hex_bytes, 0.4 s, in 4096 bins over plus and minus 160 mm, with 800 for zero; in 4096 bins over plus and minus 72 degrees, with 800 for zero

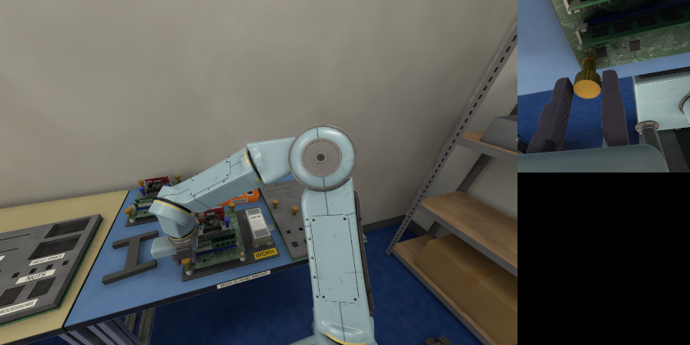R -189 479 316, 0 100 0, 96 0 26, 29. Camera 527, 0 53 85, 100 0 0

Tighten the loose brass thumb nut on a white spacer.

8497B67F9801804422C0A
